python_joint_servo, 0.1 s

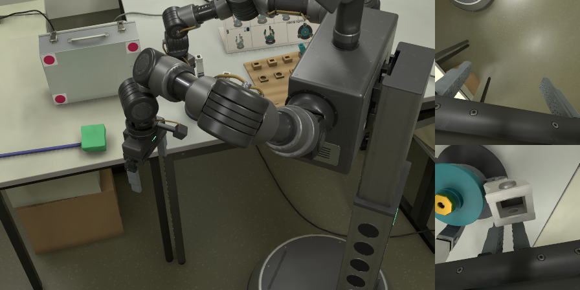R joints 83 10 -111 44 -70 11 149, 652 -210 111, 0 0 -100, 36 93 -1, 15. L joints -3 135 13 122 -67 41 137, 359 456 483, 0 0 -100, 0 100 0, 110. Torso joints 773. Base. Camera -198 1213 1494, 31 -63 -71, -91 -42 -3
right.servo_j([1.447, 0.166, -1.936, 0.768, -1.214, 0.184, 2.593])
right.gripper.move(0.015)
left.servo_j([-0.058, 2.359, 0.219, 2.130, -1.173, 0.709, 2.394])
left.gripper.move(0.110)
torso.move(0.773)
base.move(0.000, 0.000, 0.000)

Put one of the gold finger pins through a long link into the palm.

right.servo_j([1.447, 0.185, -1.918, 0.817, -1.218, 0.158, 2.618])
right.gripper.move(0.000)
